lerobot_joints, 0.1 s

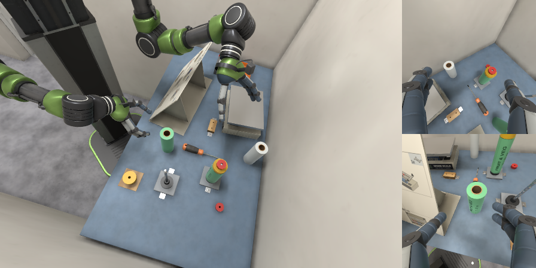R joints -30 -18 115 54 -78 49, 357 77 186, 45 54 -71, 78 -63 1, 84, tips 0 -51 146, 12 50 146, -12 50 147. L joints 26 6 122 57 -101 70, 568 309 361, 70 -2 -71, -3 -100 -1, 126, tips 0 75 145, 12 -74 147, -12 -74 147. Torso joints 789. Base. Camera 719 -46 815, -28 38 -88, 61 78 13
{"right_j1.pos": -29.6, "right_j2.pos": -17.8, "right_j3.pos": 114.7, "right_j4.pos": 53.9, "right_j5.pos": -78.4, "right_j6.pos": 49.0, "right_grip.pos": 66, "right_thumb_x.pos": 0.0, "right_thumb_y.pos": -50.6, "right_thumb_z.pos": 145.8, "right_index_x.pos": 11.5, "right_index_y.pos": 49.9, "right_index_z.pos": 146.4, "right_middle_x.pos": -11.5, "right_middle_y.pos": 50.0, "right_middle_z.pos": 146.7, "left_j1.pos": 26.2, "left_j2.pos": 5.7, "left_j3.pos": 121.9, "left_j4.pos": 56.6, "left_j5.pos": -101.3, "left_j6.pos": 70.4, "left_grip.pos": 100, "left_thumb_x.pos": 0.0, "left_thumb_y.pos": 75.2, "left_thumb_z.pos": 145.4, "left_index_x.pos": 11.5, "left_index_y.pos": -74.1, "left_index_z.pos": 146.5, "left_middle_x.pos": -11.5, "left_middle_y.pos": -74.1, "left_middle_z.pos": 146.5, "t1.pos": 788.7, "forward.pos": 0.0, "left.pos": 0.0, "turn_left.pos": 0.0}

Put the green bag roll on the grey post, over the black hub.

{"right_j1.pos": -29.4, "right_j2.pos": -16.4, "right_j3.pos": 113.3, "right_j4.pos": 53.9, "right_j5.pos": -78.6, "right_j6.pos": 48.9, "right_grip.pos": 67, "right_thumb_x.pos": 0.0, "right_thumb_y.pos": -50.9, "right_thumb_z.pos": 145.8, "right_index_x.pos": 11.5, "right_index_y.pos": 50.1, "right_index_z.pos": 146.3, "right_middle_x.pos": -11.5, "right_middle_y.pos": 50.2, "right_middle_z.pos": 146.8, "left_j1.pos": 26.2, "left_j2.pos": 5.8, "left_j3.pos": 121.8, "left_j4.pos": 56.6, "left_j5.pos": -101.2, "left_j6.pos": 70.4, "left_grip.pos": 100, "left_thumb_x.pos": 0.0, "left_thumb_y.pos": 75.2, "left_thumb_z.pos": 145.4, "left_index_x.pos": 11.5, "left_index_y.pos": -74.1, "left_index_z.pos": 146.5, "left_middle_x.pos": -11.5, "left_middle_y.pos": -74.1, "left_middle_z.pos": 146.5, "t1.pos": 788.6, "forward.pos": -0.2, "left.pos": 0.1, "turn_left.pos": 0.0}
